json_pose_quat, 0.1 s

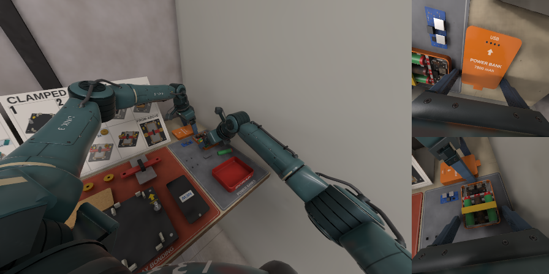R 558 228 22, 30 57 -77, 88 -47 0, 94. L 625 373 16, 21 -11 -97, 46 89 0, 94. Base. Head 25 36. Camera 109 38 396, 74 35 -58, 43 -90 0
{"right": {"position": [0.558, 0.228, 0.022], "rotation": [0.175, -0.805, -0.485, -0.293], "gripper": 0.094}, "left": {"position": [0.625, 0.373, 0.016], "rotation": [0.118, 0.234, 0.965, -0.029], "gripper": 0.094}, "base": [0.000, 0.000, 0.000], "head": [0.442, 0.621]}

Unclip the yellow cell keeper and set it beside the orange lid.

{"left": {"position": [0.625, 0.373, 0.022]}, "head": [0.440, 0.620]}
